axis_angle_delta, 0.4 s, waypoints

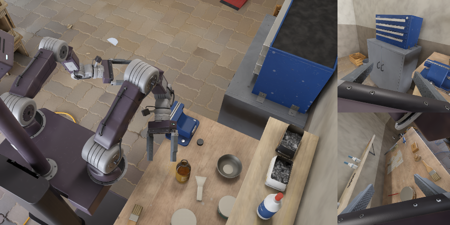R 200 -334 318, -82 -40 -41, -9 80 -59, 110. L 598 55 191, 62 -73 -27, -78 -61 -13, 110. Camera -250 -582 1452, 48 24 -84, 46 -89 1

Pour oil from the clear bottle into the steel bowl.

right position: 4.5 0.1 -5.0; rotation: 0.12 0.32 0.94 32.4
left position: 0.0 0.0 -0.1; rotation: -0.33 0.28 -0.90 0.1
